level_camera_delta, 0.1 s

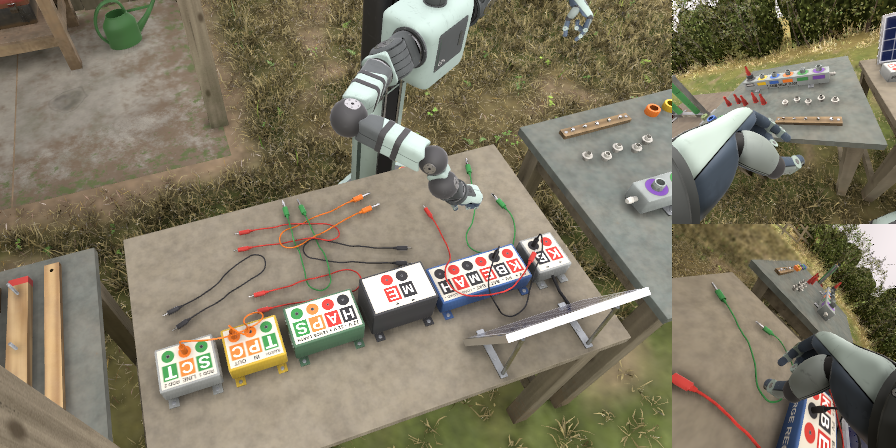R 341 1113 861, 0 99 14, 95 -4 32, 14, tips 13 21 104, 12 58 105, 6 36 62, -8 34 55. L 747 987 1446, -31 84 -44, -82 0 57, 14, tips 13 -20 104, 13 -58 105, 6 -37 62, -9 -34 55. Base. Camera 1238, 0 81 58, 100 0 0

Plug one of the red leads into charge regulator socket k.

R482512509517496508501t500500500i500500500m500500499r500500499 L500500500500500500499t500500500i500500500m499500500r500500500 B500500500
